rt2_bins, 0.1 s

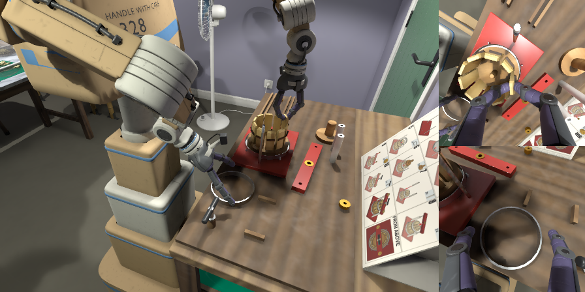R 357 -88 870, 61 21 -77, 32 -95 0, 126, tips 0 -75 146, 0 74 147. L 453 164 960, -1 -1 -100, 82 57 -2, 2, tips 0 10 145, 0 -8 146. Base. Camera 516 -590 1394, -29 74 -61, 93 36 0

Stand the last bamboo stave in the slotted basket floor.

0 128 128 128 128 128 128 0 128 128 128 128 128 128 128 128 128 128 128 128 255 128 128 128 128 128 128 128 128 128
